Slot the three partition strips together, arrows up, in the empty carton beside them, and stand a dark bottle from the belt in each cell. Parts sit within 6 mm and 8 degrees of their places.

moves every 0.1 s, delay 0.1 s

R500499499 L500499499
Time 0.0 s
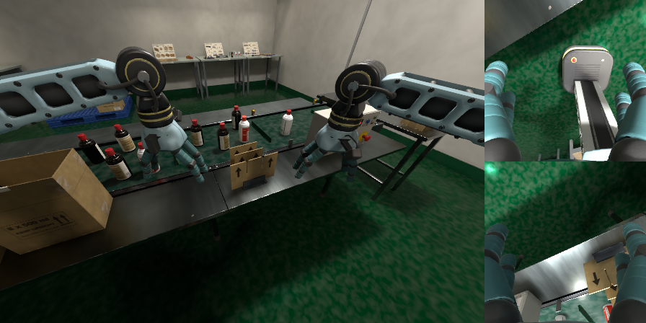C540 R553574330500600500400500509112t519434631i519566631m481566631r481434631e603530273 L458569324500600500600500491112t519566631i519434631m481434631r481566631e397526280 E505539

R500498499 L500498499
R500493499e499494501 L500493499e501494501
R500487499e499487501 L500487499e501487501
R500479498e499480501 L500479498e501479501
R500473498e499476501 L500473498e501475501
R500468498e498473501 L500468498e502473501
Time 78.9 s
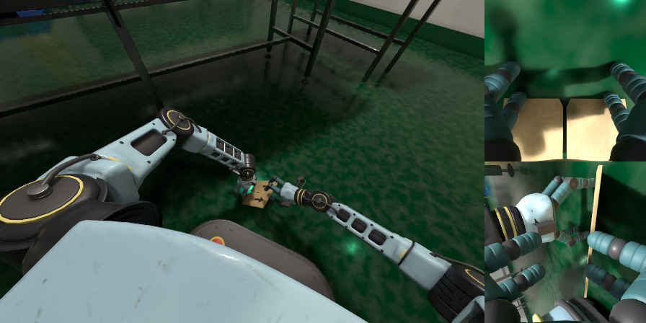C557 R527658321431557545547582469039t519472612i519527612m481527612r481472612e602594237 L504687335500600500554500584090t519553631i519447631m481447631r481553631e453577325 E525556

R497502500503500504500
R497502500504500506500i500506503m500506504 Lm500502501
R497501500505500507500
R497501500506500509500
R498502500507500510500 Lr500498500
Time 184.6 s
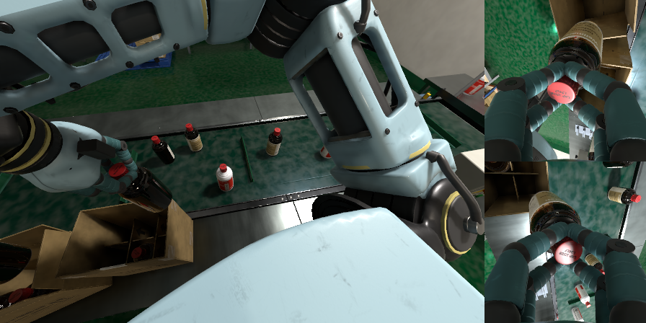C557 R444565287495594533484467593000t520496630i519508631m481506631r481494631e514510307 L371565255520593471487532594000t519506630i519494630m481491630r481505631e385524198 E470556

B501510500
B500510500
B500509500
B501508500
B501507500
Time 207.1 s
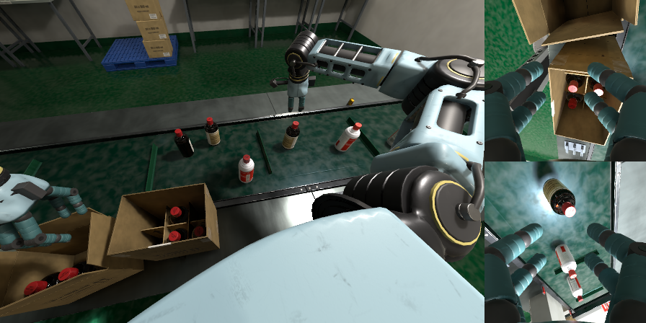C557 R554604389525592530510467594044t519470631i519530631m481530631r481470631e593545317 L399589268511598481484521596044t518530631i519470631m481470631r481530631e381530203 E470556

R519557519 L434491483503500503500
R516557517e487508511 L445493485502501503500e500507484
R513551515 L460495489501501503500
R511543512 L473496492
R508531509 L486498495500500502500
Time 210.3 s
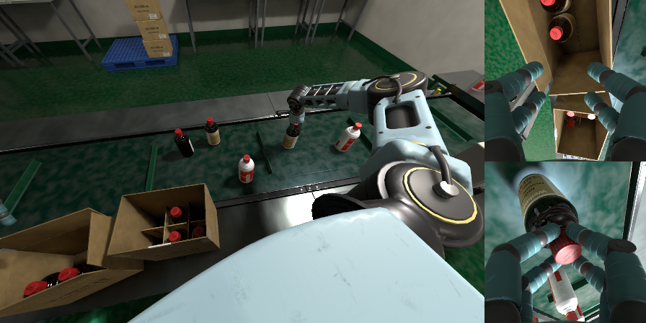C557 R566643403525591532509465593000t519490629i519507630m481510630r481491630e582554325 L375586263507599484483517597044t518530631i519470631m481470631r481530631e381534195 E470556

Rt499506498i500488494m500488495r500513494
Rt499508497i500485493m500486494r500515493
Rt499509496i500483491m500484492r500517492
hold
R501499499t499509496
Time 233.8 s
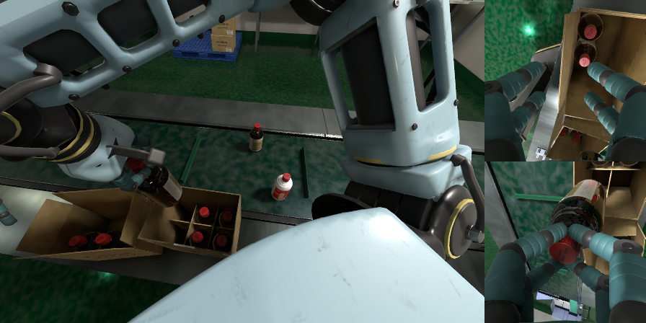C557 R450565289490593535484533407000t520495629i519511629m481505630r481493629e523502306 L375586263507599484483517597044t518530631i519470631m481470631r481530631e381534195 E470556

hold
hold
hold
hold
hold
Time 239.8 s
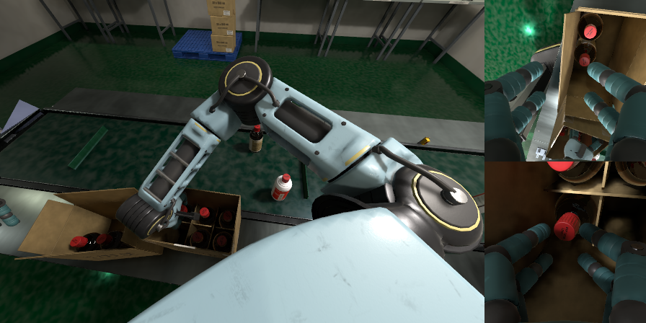C557 R447631291490593534484532407028t519478631i519522631m481522631r481478631e504545317 L375587263507599485483517597044t518530631i519470631m481470631r481530631e381534195 E470556

hold
R503493499t500492500i500508500m500508500r500492500
R504486498
R507473496
R511460495r500497500
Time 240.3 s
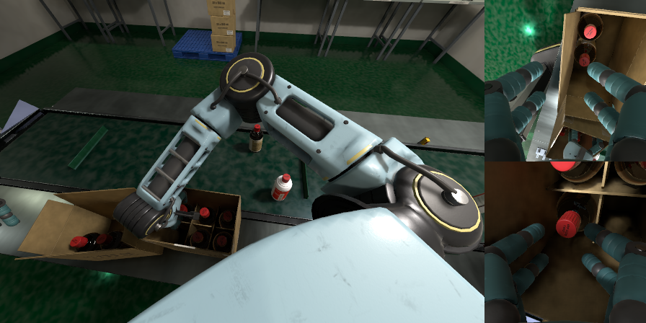C557 R447628290490593534484532407041t519471631i519528631m481528631r481472631e505544317 L375587263507599484483517597044t518530631i519470631m481470631r481530631e381534195 E470556

R515447496500501500500
R519440499499502500500
R525444508498505500500
R532453519496508501500
R539467535493513502500
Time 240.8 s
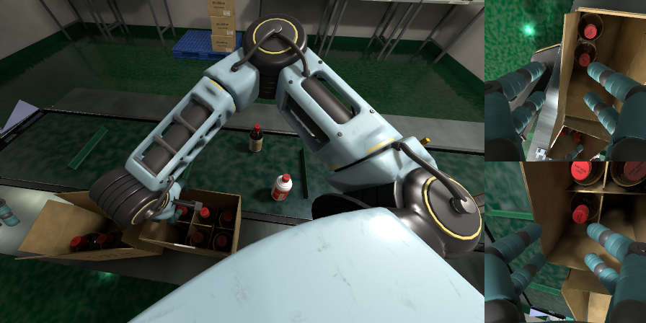C557 R456604292490594532480530407044t519470631i519530631m481530631r481470631e517531323 L375587263508599485483517597044t518530631i519470631m481470631r481530631e381534195 E470556

R545479548491517503500
R550489558490520503500e581503523
R553495563489521504500e586508515
R554498565489522505500
R555499566490522506500
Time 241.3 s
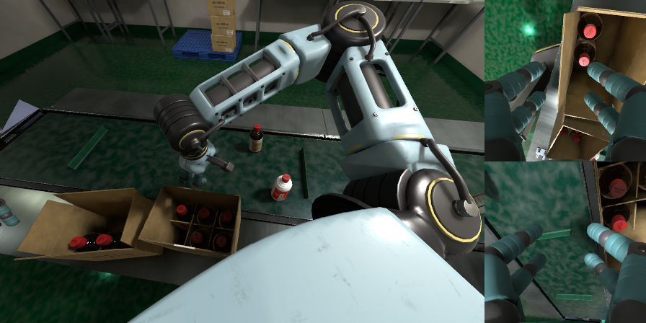C557 R476598315491598520453514413044t519470631i519530631m481530631r481470631e552532331 L375587263508599485483517597044t518530631i519470631m481470631r481530631e381534195 E470556

R555499566491522507500
R555499566491522508500
R556499566492523509500
R556499567492523509500
R556500567493523509500
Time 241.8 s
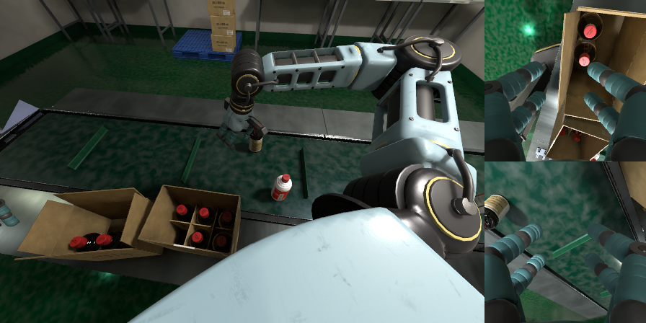C557 R499598344483598510427494432044t519470631i519530631m481530631r481470631e583542324 L375587263507599485483516597044t518530631i519470631m481470631r481530631e381534195 E470556

R555500567494522510500
R555500567495522510500
R555500566496522511500e517504486
R554501565497522511500e512503490
R551503562498521511500
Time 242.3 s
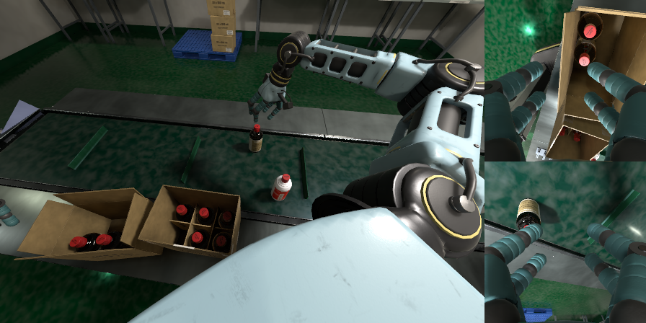C557 R521598373470595508412476460044t519470631i519530631m481530631r481470631e594546316 L375587263507599485483517597044t518530631i519470631m481470631r481530631e380534195 E470556

R541512555499519509500
R529522546500516507500
R513536534501511505500
R499547524501507503500
R488556516
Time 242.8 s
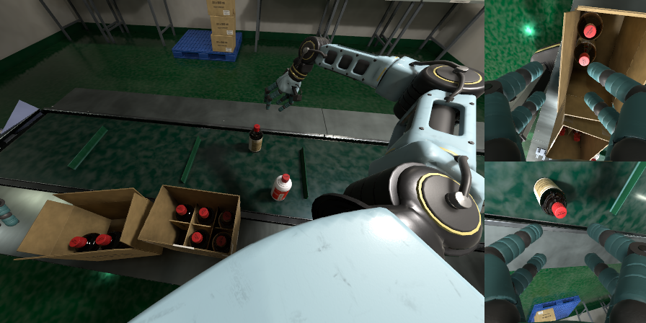C557 R531608392462592512409465479044t519470631i519530631m481530631r481470631e591548319 L375587263507599484483517597044t518530631i519470631m481470631r481530631e380534195 E470556

R482560511
R481556508
R483548506
R488535503
R493524501
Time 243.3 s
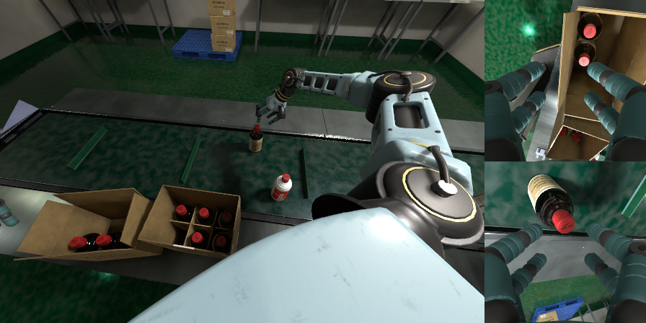C557 R524629396462592513408465480044t519470631i519530631m481530631r481470631e582554325 L375587263507599484483517597044t518530631i519470631m481470631r481530631e381534195 E470556

R497513500
hold
hold
hold
hold
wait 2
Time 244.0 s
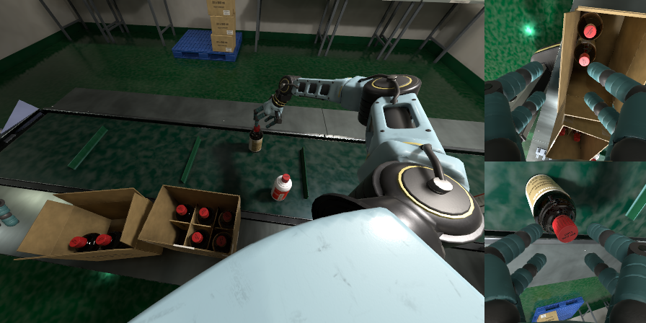C557 R523634396462592514408465480044t519470631i519530631m481530631r481470631e579556326 L375587263507599484483517597044t518530631i519470631m481470631r481530631e381534195 E470556

R499499499
hold
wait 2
R499503500t500505500i500495500m500495500r500505500
R497507500
R495513501i500495500m500495500r500505500
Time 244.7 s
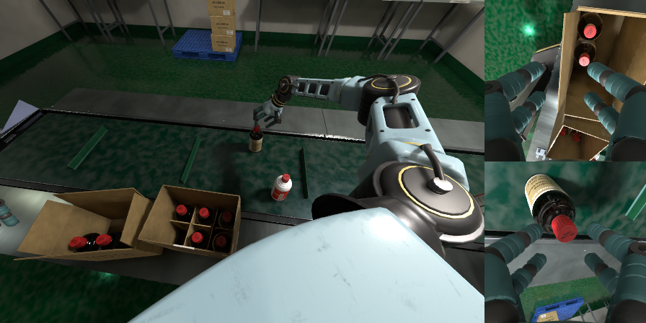C557 R522635397462592514408465481040t519472631i519528631m481528631r481472631e578557327 L375587263507599484483517597044t518530631i519470631m481470631r481530631e381534195 E470556

R493517502t500505500i500495500m500495500r500505500
R493520503t500505500i500495500m500495500r500505500
R493519503i500495500m500495500r500505500
R495515502t500505500i500495500m500495500r500505500
R497510501t500505500i500495500m500495500r500505500
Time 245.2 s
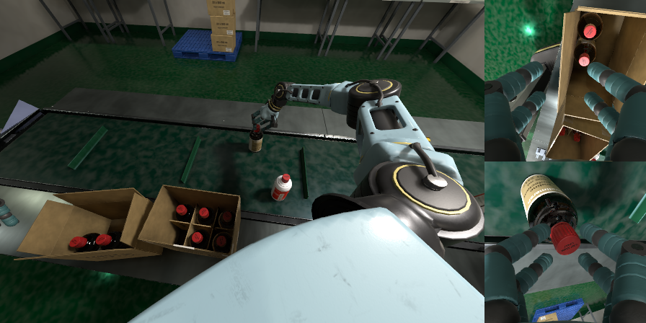C557 R519642398462591513408465480026t519479631i519521631m481521631r481479631e573561328 L375587263507599484483517597044t518530631i519470631m481470631r481530631e381534195 E470556

Ri500495500m500495500r500505500
Rt500505500i500495500m500495500r500505500
Rt500505500i500495500m500495500r500505500
Ri500495500m500495500r500505500
Rt500499500i500495500m500495500r500505500
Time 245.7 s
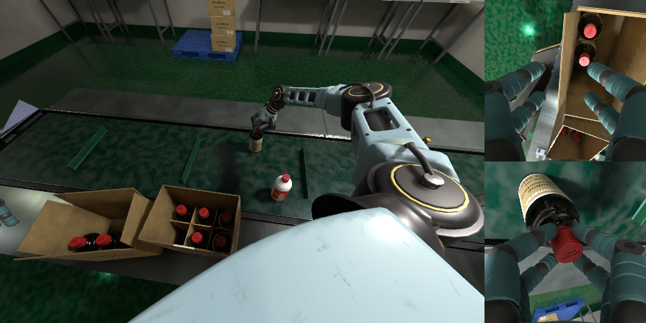C557 R518644398462591514408465480013t519486631i519514631m481514631r481486631e572562329 L375587262507599484483517597044t518530631i519470631m481470631r481530631e381534195 E470556

Rt500499500i500499500m500499500r500505500
Rr500505500
Rm500501500r500505500
Rr500505500
Rt500505498i500491497m500492497r500506497
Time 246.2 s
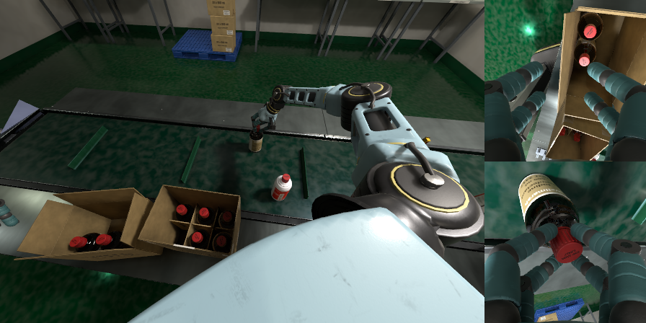C557 R518644399462592514408465480013t519485631i519514632m481514632r481492631e572562329 L375587263507599484483517597044t518530631i519470631m481470631r481530631e381534195 E470556

Rt500509496i500484493m500484493r500512493
Rr500512493
Rt500508497m500489495r500510495
R501499499501500500500m500491496
Ri500487494
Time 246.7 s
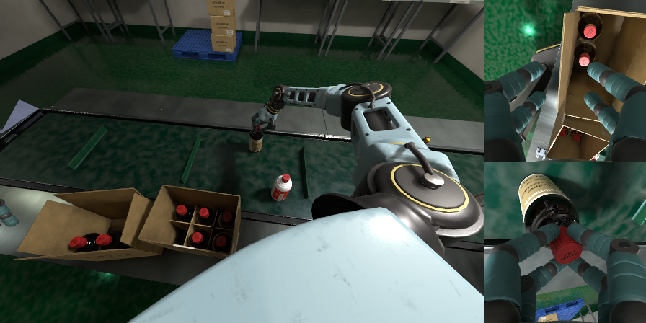C557 R519645398462592514408465481007t519488630i519510630m481508630r481496629e572562329 L375587262507599484483517597044t518530631i519470631m481470631r481530631e381534195 E470556

Rm500490496
R500498499t499508497i500486494r500510495
R500497499
R500493499t499509497i500485493m500489495
R501484499
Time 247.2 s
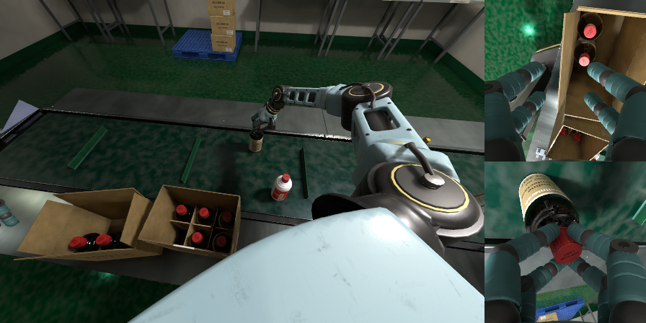C557 R518644398462592514408465480006t519488630i519510630m481508630r481496629e572561328 L375587262507599484483517597044t518530631i519470631m481470631r481530631e381534194 E470556

R500472499t500511496i500484492m500487494r500512493
R500456498t500511495i500484492m500485492r500513493e510478499
R500441497500499500500r500514492
R500427498
R500420497500498500500
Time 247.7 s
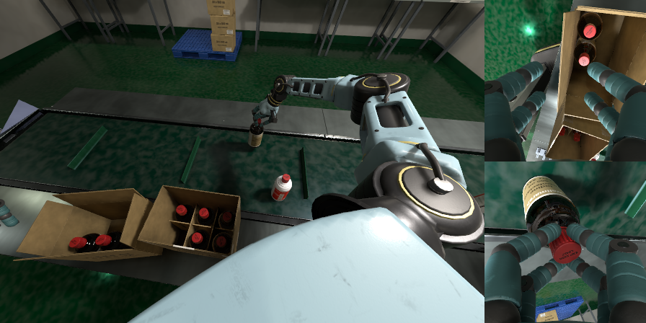C557 R519629398463592514408466480004t519489629i519509630m481507629r481496629e578552327 L375587262507598484483517597044t518530631i519470631m481470631r481530631e381534194 E470556

R498417494i500483491
R495417490499498500500
R490419482499498500500
R485422474499497501500
R480426466500497500500
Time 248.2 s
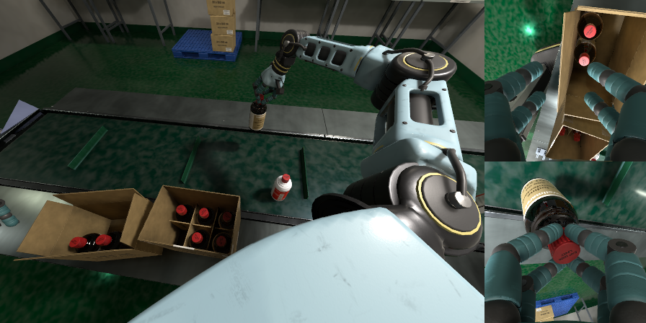C557 R516595395462592513409466478000t520490629i519507630m481507629r481496629e583543324 L375587262507598484483517597044t518530631i519470631m481470631r481530631e380534194 E470556

R476431459500496500500e502478495
R472441453499493500500
R469452447499490500500
R466466442499486500500
R463477437499482500500
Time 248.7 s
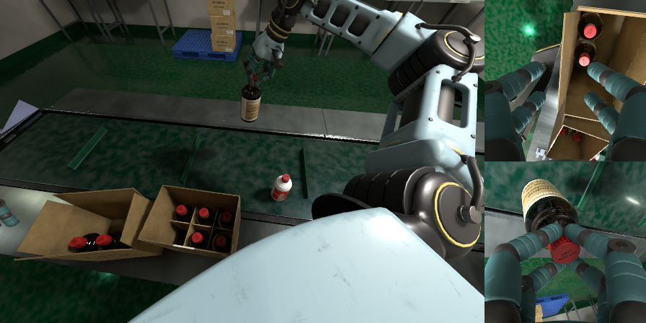C557 R505570376461592510411466470000t520490629i519507630m481507629r481496629e584535322 L375587262507598484483517597044t518530631i519470631m481470631r481530631e381534194 E470556

R461488433498478500500
R460494431498476499500
R459497429498475499500e482490507
R459498429499475499500e478488508
R459497429499475500500e473487509
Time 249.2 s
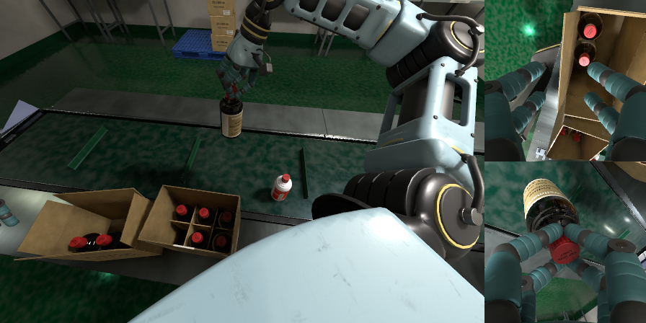C557 R488566348462592497424467443000t520490629i519507630m481507629r481496629e579532324 L375587262507598484483517597044t518530631i519470631m481470631r481530631e381534194 E470556

R459497429499475500500e467487510
R459498429498475500500e460487510
R459498429499475499500e455486509
R459498429499475500500e450487507
R459498429499475500500e445487504
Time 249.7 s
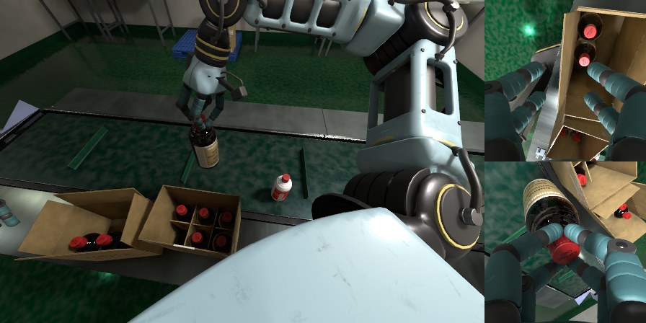C557 R472566321467593484446468422000t520490629i519507630m481507629r481496629e566527327 L375587263507598484483517597044t518530631i519470631m481470631r481530631e381534195 E470556

R459498429499476500500e441488500
R460498430499476500500e438490496
R464497437499478500500
R470498446499481500500
R479498460499486500500
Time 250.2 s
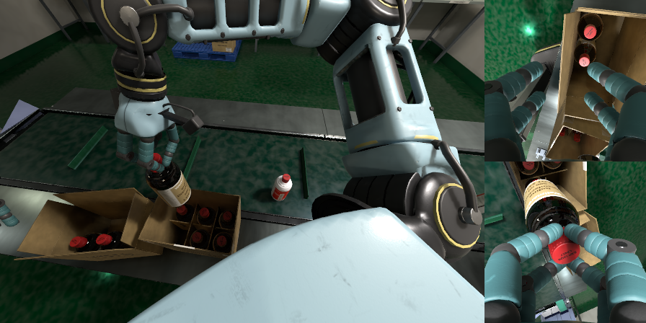C557 R455566291476594474476468408000t520490629i519507630m481507629r481496629e542521327 L375587263507599484483517597044t518530631i519470631m481470631r481530631e381534195 E470556

R487498472499491501500
R494497485499495501500
hold
R501498498
hold
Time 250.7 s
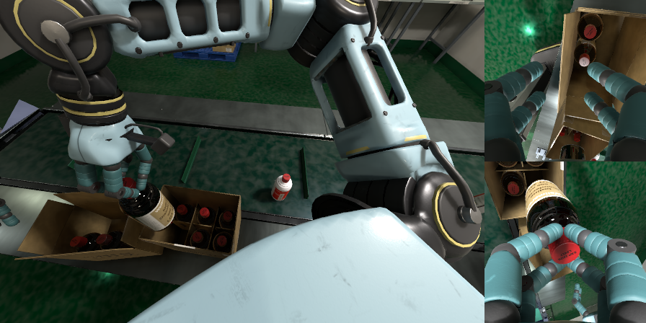C557 R448566280481593470489468406000t520490629i519507630m481507629r481496629e531521324 L375587263507599484483517597044t518530631i519470631m481470631r481530631e381534195 E470556

hold
R501498499
hold
hold
hold
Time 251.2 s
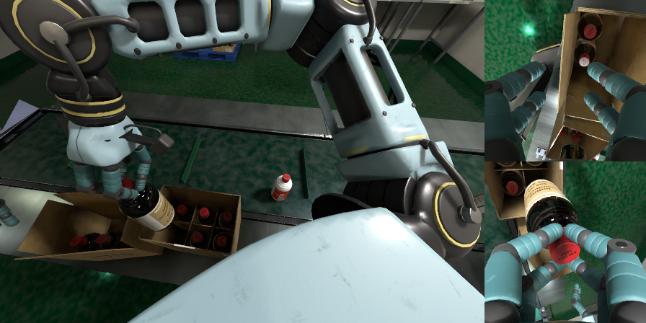C557 R448566280480593470489468406000t520490629i519507630m481507629r481496629e530521324 L375587263507599484483517597044t518530631i519470631m481470631r481530631e381534195 E470556

R502504499t499508497i500486492m500486493
R501513499500500501500
R499526497t499507498i500487493m500487494r500513493
R498538496499500501500t499506498i500488494m500488494
R496547495499500501500r500512494
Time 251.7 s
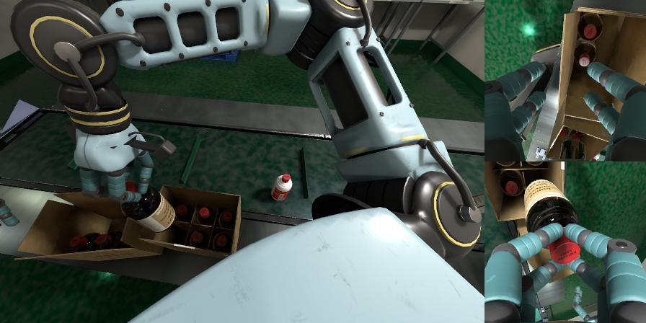C557 R447572279480593470489468406000t520490629i519507630m481507629r481496630e529524325 L375587263507599484483517597044t518530631i519470631m481470631r481530631e381534195 E470556

R496551494
R495551492
R496548492
R497541494
R499535496
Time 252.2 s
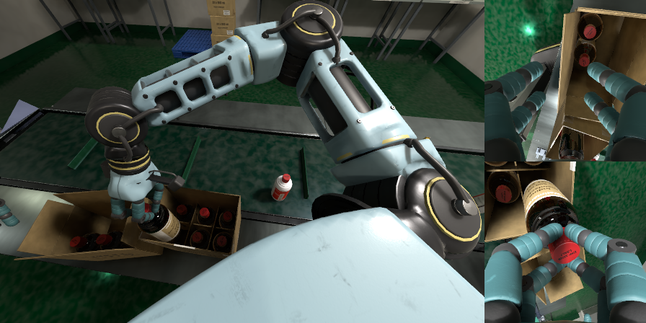C557 R445592277480593469489466406001t520490629i519507630m481507629r481495630e525531326 L375587263507599484483517597044t518530631i519470631m481470631r481530631e381534195 E470556

R501531498
R502531498
R502536499
R502543499
R502551499501500499500
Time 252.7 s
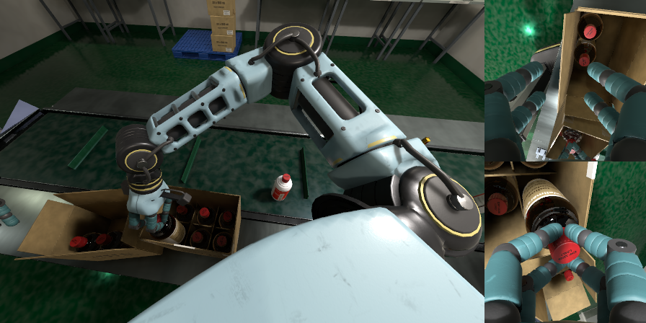C557 R444610276479593469489466406000t520490629i519507630m481507629r481495630e521539327 L375587263507599484483517597044t518530631i519470631m481470631r481530631e381534195 E470556

R502556499
R502555499501500499500
R503551499
R503540499
R503529500i500488494m500489495r500512494
